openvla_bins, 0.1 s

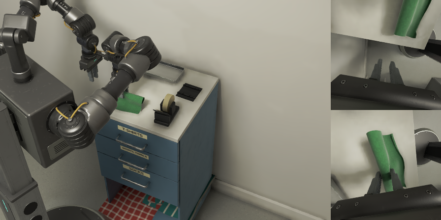R -186 -76 2094, 3 71 70, -49 62 -61, 26. L -332 -153 2164, 2 73 69, -50 60 -62, 22. Base. Camera 1441, -2 -72 -69

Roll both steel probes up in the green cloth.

135 115 134 139 132 124 56 131 125 132 128 128 128 50 128 128 128
